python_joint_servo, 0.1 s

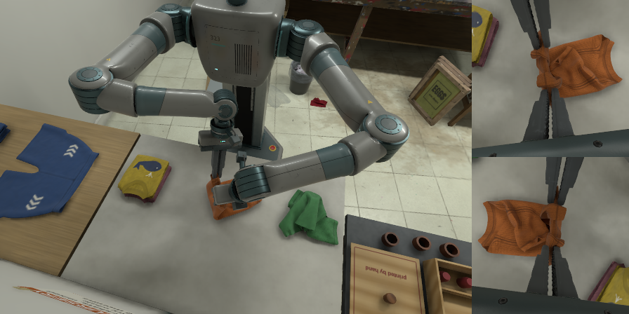R joints 99 8 -98 118 -105 91 79, 518 44 128, 37 -5 -93, 48 -84 24, 6. L joints 92 35 -92 96 -71 75 -94, 604 96 129, -14 -35 -93, -48 84 -24, 6. Torso joints 649. Base. Camera 878 220 875, -50 -15 -85, -25 97 -2
right.servo_j([1.723, 0.142, -1.705, 2.061, -1.832, 1.584, 1.376])
right.gripper.move(0.006)
left.servo_j([1.612, 0.617, -1.612, 1.670, -1.240, 1.315, -1.646])
left.gripper.move(0.006)
torso.move(0.649)
base.move(0.000, 0.000, 0.000)

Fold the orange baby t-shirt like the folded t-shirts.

right.servo_j([1.730, 0.022, -1.737, 2.021, -1.832, 1.649, 1.436])
right.gripper.move(0.005)
left.servo_j([1.572, 0.726, -1.587, 1.766, -1.259, 1.245, -1.688])
left.gripper.move(0.005)
